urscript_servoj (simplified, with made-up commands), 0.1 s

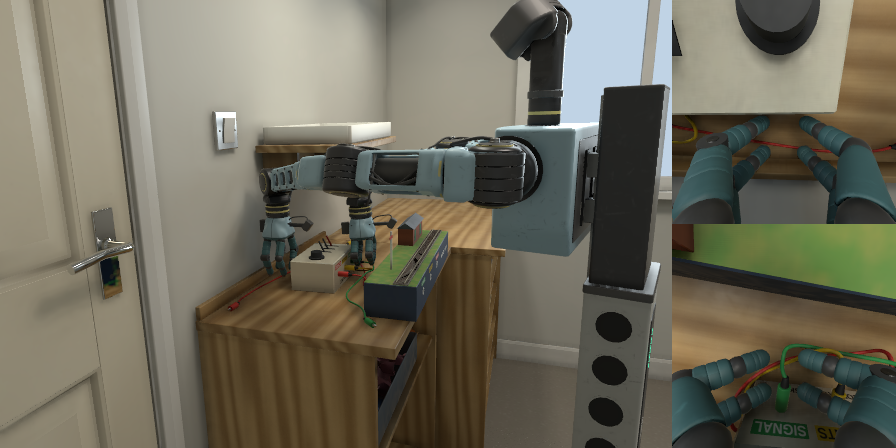R joints 88 11 -99 77 -87 84 129, 480 -7 28, -7 -3 -100, -44 90 0, 24, tips 19 -20 109, 19 20 109, -19 20 109, -19 -20 109. L joints 91 11 -108 37 -75 80 132, 631 158 46, 0 0 -100, -29 96 0, 30, tips 19 23 131, 19 -23 131, -19 -23 131, -19 23 131. Torso joints 627. Base. Camera -190 1047 418, 57 -79 -21, -81 -58 -3
right: servoj([1.5362, 0.1932, -1.7328, 1.3397, -1.5167, 1.4578, 2.2561])
right: rq_move(201)
right: set_thumb([0.019, -0.020, 0.109])
right: set_index([0.019, 0.020, 0.109])
right: set_middle([-0.019, 0.020, 0.109])
right: set_ring([-0.019, -0.020, 0.109])
left: servoj([1.5924, 0.1886, -1.8828, 0.6525, -1.3104, 1.4032, 2.3019])
left: rq_move(187)
left: set_thumb([0.019, 0.023, 0.131])
left: set_index([0.019, -0.023, 0.131])
left: set_middle([-0.019, -0.023, 0.131])
left: set_ring([-0.019, 0.023, 0.131])
set_torso([0.627])
set_base([0.000, 0.000, 0.0000])

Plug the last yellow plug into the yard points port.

right: servoj([1.5114, 0.1963, -1.7039, 1.3410, -1.5463, 1.4756, 2.2586])
right: set_middle([-0.019, 0.021, 0.109])
right: set_ring([-0.019, -0.021, 0.110])
left: servoj([1.5894, 0.1873, -1.8832, 0.6500, -1.3107, 1.4007, 2.3007])
left: set_thumb([0.019, 0.023, 0.132])
left: set_index([0.019, -0.023, 0.132])
set_torso([0.628])
set_base([0.000, 0.000, -0.0003])
